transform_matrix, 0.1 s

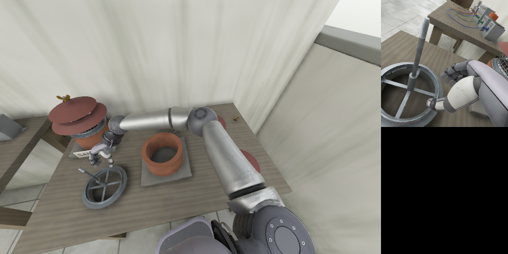R 472 199 99, -36 19 -91, 45 89 1, 46, tips 12 10 105, 18 69 105, 3 68 105, -10 70 102. Base. Camera 123 -32 584, 61 -27 -75, -40 -92 0
matrix: -0.815 0.452 -0.362 0.472 0.410 0.892 0.189 0.199 0.409 0.005 -0.913 0.099; gripper: 0.046; thumb: 0.012 0.010 0.105; index: 0.018 0.069 0.105; middle: 0.003 0.068 0.105; ring: -0.010 0.070 0.102
base: 0.000 0.000 0.000

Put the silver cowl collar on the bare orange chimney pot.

matrix: -0.815 0.452 -0.362 0.466 0.411 0.892 0.189 0.203 0.409 0.005 -0.913 0.096; gripper: 0.040; thumb: 0.012 0.016 0.105; index: 0.018 0.064 0.105; middle: 0.003 0.064 0.105; ring: -0.010 0.065 0.102
